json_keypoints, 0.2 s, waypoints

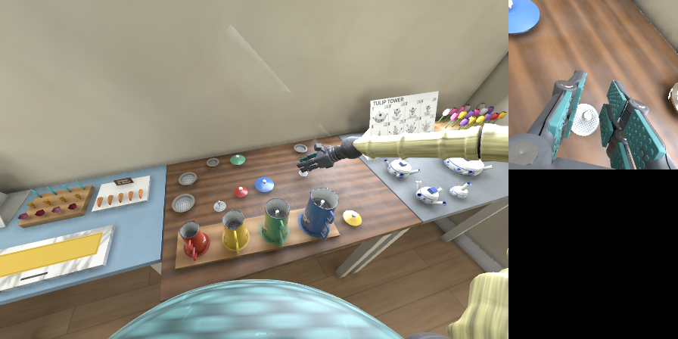R 781 -260 858, 35 62 -71, 87 -49 0, 28. Base. Camera 132 -3 1489, 70 -2 -71, -3 -100 0
{"arm": {"points": [739.3, -333.7, 942.8, 759.8, -247.9, 857.9, 801.8, -271.4, 858.0]}, "base": [0.0, 0.0, 0.000]}

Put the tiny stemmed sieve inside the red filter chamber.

{"arm": {"points": [738.4, -334.3, 942.5, 767.2, -253.2, 857.7, 792.6, -267.4, 857.7]}}
